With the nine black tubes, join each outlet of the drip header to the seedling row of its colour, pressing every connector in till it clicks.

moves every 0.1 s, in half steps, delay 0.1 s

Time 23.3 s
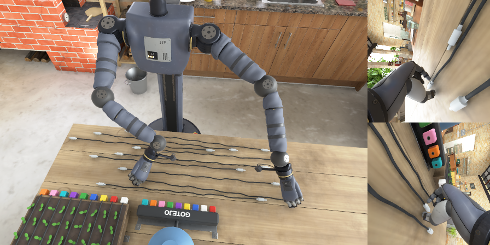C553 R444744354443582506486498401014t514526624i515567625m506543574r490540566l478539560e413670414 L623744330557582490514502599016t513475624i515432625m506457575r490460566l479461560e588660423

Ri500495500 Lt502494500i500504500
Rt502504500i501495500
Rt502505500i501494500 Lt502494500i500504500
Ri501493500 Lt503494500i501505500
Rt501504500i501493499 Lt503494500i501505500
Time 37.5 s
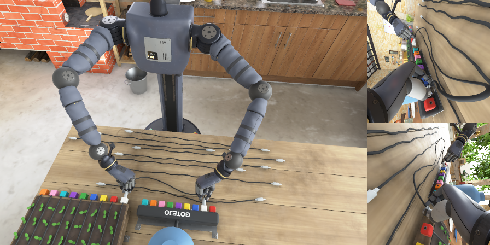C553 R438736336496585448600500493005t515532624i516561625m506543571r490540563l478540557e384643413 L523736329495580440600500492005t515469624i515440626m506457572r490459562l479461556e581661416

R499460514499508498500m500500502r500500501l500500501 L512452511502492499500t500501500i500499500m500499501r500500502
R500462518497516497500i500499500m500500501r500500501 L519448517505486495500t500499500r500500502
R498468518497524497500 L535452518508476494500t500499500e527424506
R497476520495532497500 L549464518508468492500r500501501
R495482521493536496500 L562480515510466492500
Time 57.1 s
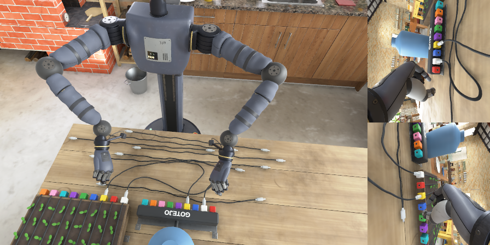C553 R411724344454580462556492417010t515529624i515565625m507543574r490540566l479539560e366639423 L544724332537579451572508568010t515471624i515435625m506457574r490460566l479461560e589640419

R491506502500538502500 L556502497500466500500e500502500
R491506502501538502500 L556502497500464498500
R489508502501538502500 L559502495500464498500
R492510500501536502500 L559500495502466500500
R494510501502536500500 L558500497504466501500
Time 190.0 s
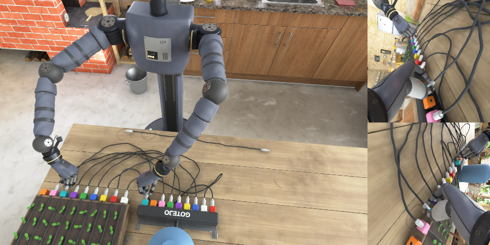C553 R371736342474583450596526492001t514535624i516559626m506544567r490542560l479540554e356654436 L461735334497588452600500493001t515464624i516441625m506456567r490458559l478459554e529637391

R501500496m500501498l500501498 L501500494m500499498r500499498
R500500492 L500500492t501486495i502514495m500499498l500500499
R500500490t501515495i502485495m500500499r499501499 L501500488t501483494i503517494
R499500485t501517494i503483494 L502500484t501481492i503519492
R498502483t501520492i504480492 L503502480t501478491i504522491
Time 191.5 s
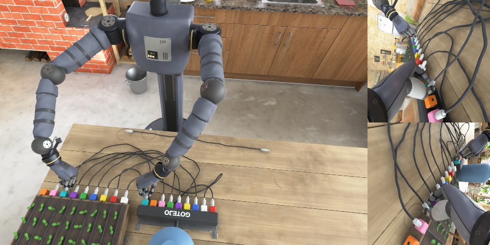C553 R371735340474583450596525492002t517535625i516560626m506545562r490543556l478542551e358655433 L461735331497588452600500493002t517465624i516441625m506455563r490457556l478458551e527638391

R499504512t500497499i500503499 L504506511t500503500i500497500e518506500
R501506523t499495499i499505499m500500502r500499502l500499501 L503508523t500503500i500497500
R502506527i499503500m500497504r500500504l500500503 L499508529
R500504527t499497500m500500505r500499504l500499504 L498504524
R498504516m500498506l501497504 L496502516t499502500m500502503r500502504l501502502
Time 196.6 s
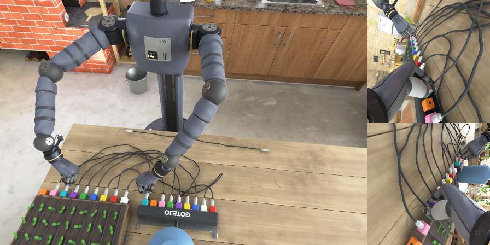C553 R372736343474582449596525492000t517538625i517554626m506545563r490543556l478542551e355655437 L460736334496589454600500492000t522464625i521448626m506455562r490457556l478458551e528639391

R500504498 Le498510500
hold
hold
hold
L513494460t494486495i498515494m500500501r500500501l500500501
L514494466t493494497i497506497m500501505r500501502l501501503
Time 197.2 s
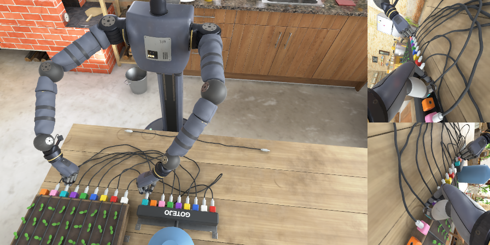C553 R371735343474582449596525491000t516538625i517554626m506545563r490543556l478542551e355655436 L460736334496589456600501491000t523464625i522448626m506455562r490457556l478458551e528640391

L514496477t493503499i494493499m500503508r500501505l501502507
L513496487t493507500i494488500m500501507r500502505l500502505
L510496494t494508500i495488498m500500506l500501503
L506500501i496490497m500499505r500500502l500500502
L498506518t499502500i497496497m500500502r500500502
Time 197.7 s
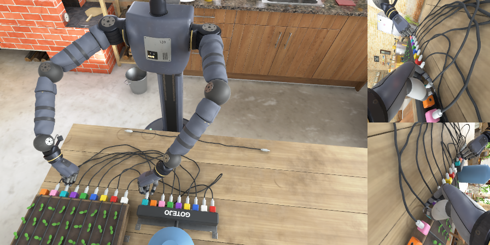C553 R371736343474583450596525492000t517538625i517554626m506545563r490543556l478542551e355654437 L462735333497588452600500493008t516469624i516436626m506457571r490459562l478461557e531639391

R500498500 L496504518i499500500m500500501
Lt500499500i500502501r500500502l501500501
L499502504i500503501m500500501r500500502
Li500503501l500500501
Lr500501501
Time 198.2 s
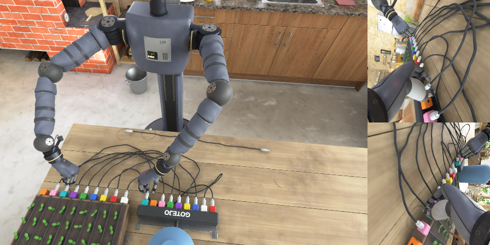C553 R372736343474583450596525492000t517538625i517554626m506545563r490543556l478542551e355654437 L462736336497588452600500493011t515471624i515434625m506457574r490459564l479461559e533639391

Lt500497500i500502500r500501501
Lt501496500i501506500
L498498501t501496500
Lt500496500i501505500
Lt500496500i501506500
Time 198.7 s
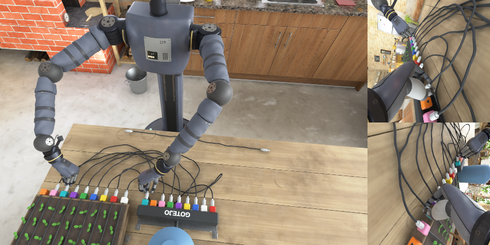C553 R372736343474583450596526492000t517538625i517554626m506545563r490543556l478542551e355654437 L462736336497588452600500493005t515467624i516440626m506456574r490460566l478461559e533639391

Li500505500
L500500498t500496500i500506500
L499500498t500496500
L499500496t500499500
L500498490t500493498i502509497m500500499r500500499
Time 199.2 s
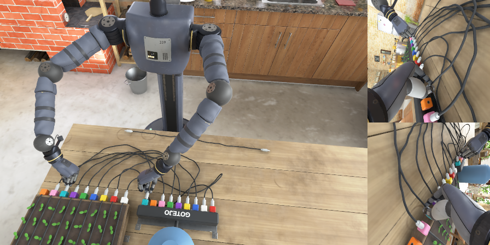C553 R372736343474583450596525492000t517538625i517554626m506545563r490543556l478542551e355654437 L461736336497588452600500493000t516463625i516445627m506456574r490460566l478461559e532639391

L503498486t500488496i502514495m500500497r500500497l501500497
L505498481t500485495i503517494
L505498477m500500497r500500497
Lm500500497r500500497l501500498
Lm500500497l501500498
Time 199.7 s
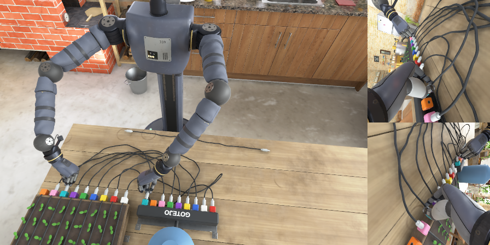C553 R372736343474582450596525492000t517538625i517554626m506545563r490543556l478542551e355654437 L461736335496588453600500493000t518463625i518447626m506456571r490460563l479461557e531639391

L507500481m500500497r500500497l500500498
Lm500500497r500500497l500500498
hold
L503498480m500500497r499499498l500499498
L502496476
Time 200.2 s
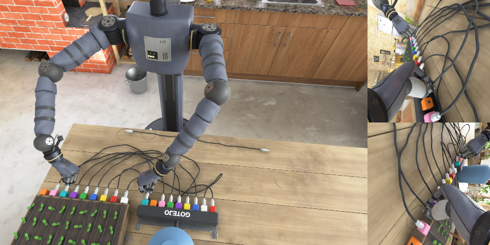C553 R372736343474582450596525492000t517538625i517554626m506545563r490543556l478542551e355654437 L461736335496588454600500493000t518463625i519447626m507456566r491460558l479460553e531639391

L505496470
L509496463m500499498r500499499l500499499
L510496457
L513494454
L513494454r500499499l500499499
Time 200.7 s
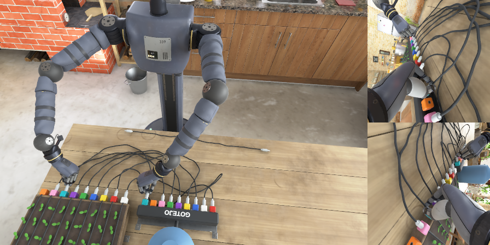C553 R372735343474582449596525492000t516538625i517554626m506545563r490543556l478542551e355655436 L461736334496589455600501492000t520464625i519448626m507455563r490459557l478459552e529640391

L512494458
L507496471
L502496484
L500496492
L499496498
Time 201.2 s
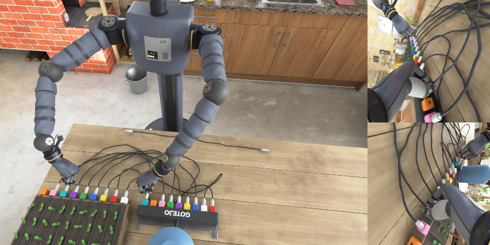C553 R372736343474582450596525492000t516538625i517554626m506545563r490543556l478542551e355654436 L460736335496589454600500493000t520464625i519448626m507455563r490458556l478458551e530639391

L499498498
hold
hold
L502498492
L503498486
L507498477
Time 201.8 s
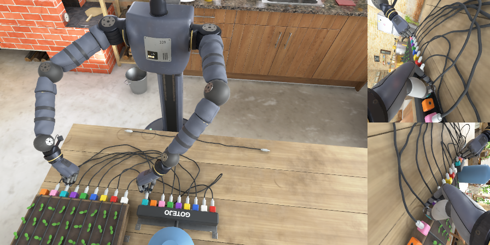C553 R372736343474583450596526492000t517538625i517554626m506545563r490543556l478542551e355654437 L460736335497588453600500493000t519464625i518448626m507455563r490458556l478458551e530639391

L510498465e498510501
L512496458e496516499
L514496450
L514496450
hold
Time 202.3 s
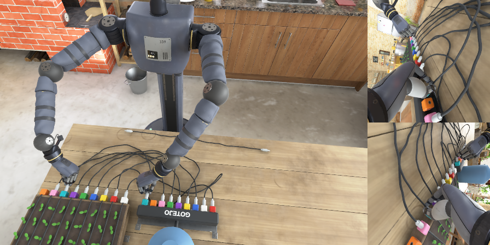C553 R372735343474582449596525492000t516538625i517554626m506545563r490543556l478542551e355655436 L460736334496589455600501491000t521464625i519448626m507455563r490458556l478458551e529641391

hold
L513492452
L513488452
L514488450
L515494454
hold
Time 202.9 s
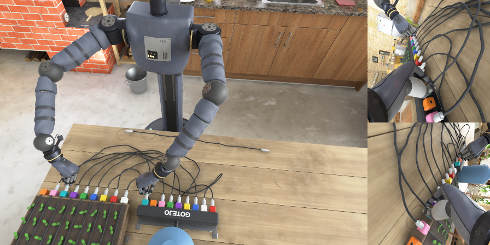C553 R371735343474582449596525492000t516538625i517554626m506545563r490543556l478542551e355655436 L460736333495589455600501491000t521463625i519447626m507455563r490458556l478458551e529640391

L515494452
hold
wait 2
L509498469
L506500485
L501500496
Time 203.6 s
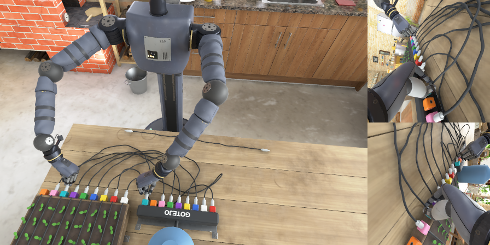C553 R371735343474582450596525492000t516538625i517554626m506545563r490543556l478542551e355655436 L460736333496589454600500492000t520463625i519447626m507455563r490458556l478458551e529640391

L500500502
L500500502498498500500
hold
Lt498489497i500511496r500499500
Lt497492497i499508497
Rt500513495 Lm500500501r500500501l501501501
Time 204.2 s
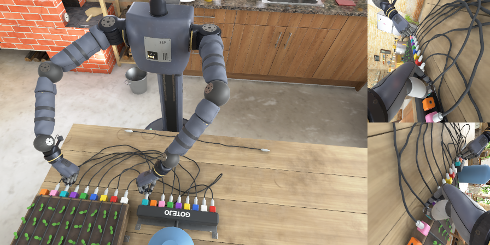C553 R372736343474583450596526492000t517538625i517554626m506545563r490543556l478542551e355654437 L460736334497588453600500494000t518464625i518447626m507455563r490458556l478458551e531640391

Rt500508497i501490496m500499503r500499502l501499501 L500498498t498489497i501510497
Rt499499499i499501499m500498507r500499503l501499504 Lt499487497i502511497
Rt498493500i498509499m500499507r500498508l500499505 Lt499486496i502512496
Rt499492500i498510499m500499508r500499505l500499504 Lt499485495i502513495m500500499r499499499l500500499
Rt499492500i498509499m500500502 Lt499484495i502515495
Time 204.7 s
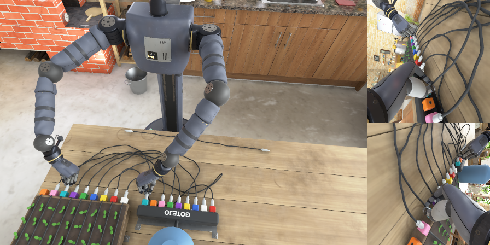C553 R372736343474583450596526492002t515534624i516558625m506544569r490541562l478540556e355654437 L460736334497588453600500493000t517464625i517448626m506455564r490458557l478459552e531639391

Rt500497500i499504500m500500502r500500502l500500502 Lt500483494i503516494l500499499
Rm500500502
Rm500500502r500500502l500500502
Rm500500502r500500502 Lt499485495i501513495
R501496502 Lt498489497i500509497
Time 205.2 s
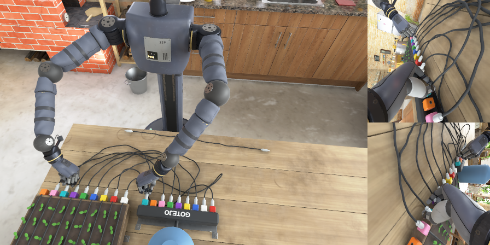C553 R371736343474583450596525492010t515529624i515565625m507543573r490540564l478540558e355654437 L460736334497588453600500494000t518464625i519448626m507455563r489457556l478458551e531639391

R501482506l501499501 Lm500500501r500500501l501501501
R500464508e484468508 Lt498487496i501511496
R500448510 Lt498486496i501513496
R502440511 Lt498485495i501514494m500500499r500500499
R502440511 Lt499484495i502516494l500499499
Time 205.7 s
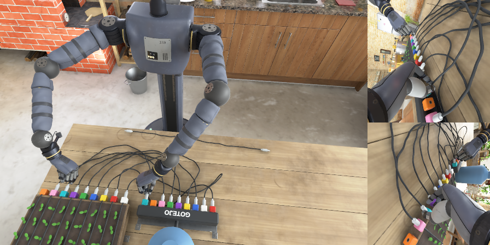C553 R372727345474582450596526492010t515529624i515565625m507543574r490540566l479539560e351647440 L460736334497588453600500494000t517464625i517447626m506455564r490457557l479459552e531639391

R500448508 Lt499482494i503517493
R501468504
hold
R500500500 Lt499483494
hold
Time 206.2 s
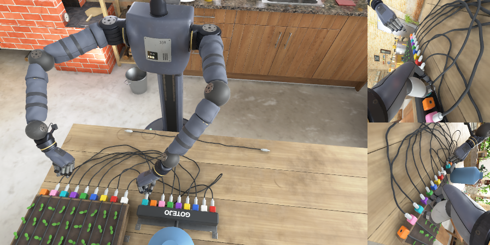C553 R372718346474583450596526492010t515529624i515565625m507543574r490540566l479539560e348643442 L460736334497588453600500494000t518463625i519447626m507455563r490457556l478458551e531640391

R500500500
R502500500
R507502504502502499500
R515506508507502497500
R522508511509504496500
R527510515513506497500
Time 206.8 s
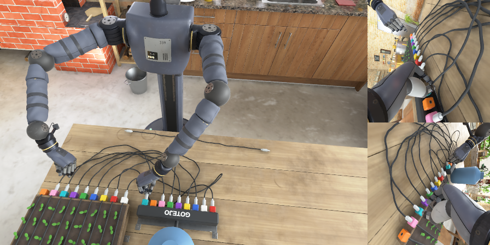C553 R374719347474584453597524491010t515529624i515565625m507543574r490540566l479539560e349643441 L460736334497588453600500494000t518463625i519447626m507455563r490457556l478458551e531639391

R532512520515508495500
R539512526518508494500
R546514531522510493500
R549516534526512494500
R552518539528516496500e511504486
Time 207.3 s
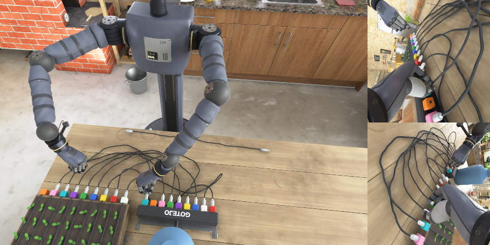C553 R384723355476592470597521487010t515529624i515565625m507543574r490540566l479539560e351642439 L460736334497588453600500494000t518463625i519447626m507455563r490457556l478458551e531639391

R555518546530518497500
R558516553533518500500
R557516556534520502500
R556516558534522504500e516506483
R555514562535524508500e519508482
